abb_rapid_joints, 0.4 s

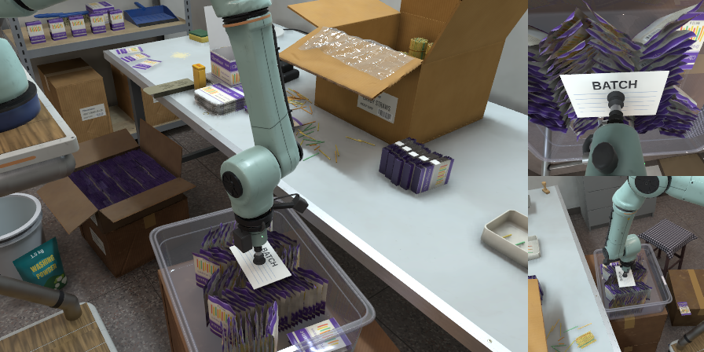R joints 35 71 -9 97 45 11 98, 598 -430 713, 6 -6 -100, 1 -100 6, 0. Camera 234 -959 1328, 48 68 -55, 82 -58 0
MoveAbsJ [34.5,70.7,-9.1,96.7,45.3,11.2,97.9], vmax, fine, tool0;
g_MoveTo 0.0;

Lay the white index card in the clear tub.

MoveAbsJ [34.3,70.3,-9.3,96.9,45.4,11.4,98.0], vmax, fine, tool0;
g_MoveTo 40.0;
